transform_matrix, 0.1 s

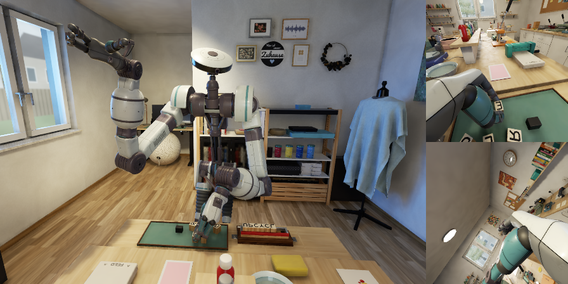R 705 -222 710, 75 64 16, 63 -77 12, 119, tips 21 -14 152, 30 130 154, 6 130 155. L 645 68 20, 11 -45 -89, -97 -23 0, 10, tips 21 -36 153, 24 -79 154, 9 -53 89. Base. Camera 1339 273 546, -95 -20 -22, -21 98 1
right matrix: -0.199 0.632 0.749 0.705 -0.015 -0.766 0.642 -0.222 0.980 0.116 0.162 0.710; gripper: 0.119; thumb: 0.021 -0.014 0.152; index: 0.030 0.130 0.154; middle: 0.006 0.130 0.155
left matrix: 0.200 -0.974 0.105 0.645 -0.862 -0.226 -0.453 0.068 0.465 0.000 -0.885 0.020; gripper: 0.010; thumb: 0.021 -0.036 0.153; index: 0.024 -0.079 0.154; middle: 0.009 -0.053 0.089
base: 0.000 0.000 0.000

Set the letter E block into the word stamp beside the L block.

left matrix: 0.200 -0.974 0.106 0.645 -0.862 -0.226 -0.453 0.068 0.465 -0.001 -0.885 0.043; gripper: 0.000; thumb: 0.023 -0.050 0.149; index: 0.026 -0.064 0.151; middle: 0.009 -0.054 0.085
